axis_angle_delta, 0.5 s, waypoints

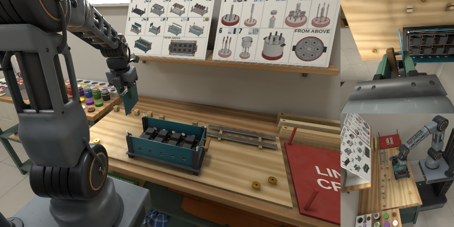R 435 107 256, 21 3 -98, 15 -99 0, 31. Base. Camera -120 -298 560, 79 32 -52, 36 -93 -3

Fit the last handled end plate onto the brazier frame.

position: -2.1 -2.2 -5.3; rotation: 0.00 0.05 -1.00 7.9; gripper: 2.0
base: 0.0 0.0 0.0
